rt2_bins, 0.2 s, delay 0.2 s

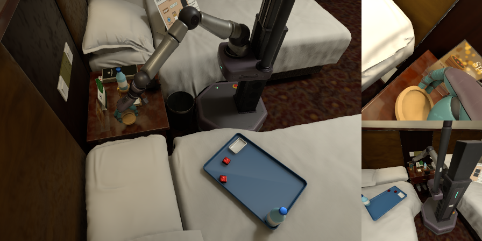R 694 328 619, 1 0 -100, 94 34 1, 69, tips 15 3 124, 24 87 125, 6 87 125, -10 43 56, -22 42 51. Base. Camera 476 1063 1546, -5 -59 -80, -100 10 -1

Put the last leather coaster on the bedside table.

0 128 128 124 128 128 128 112 128 128 128 128 128 128 128 128 128 128 128 128 128 128 128 128 128 128
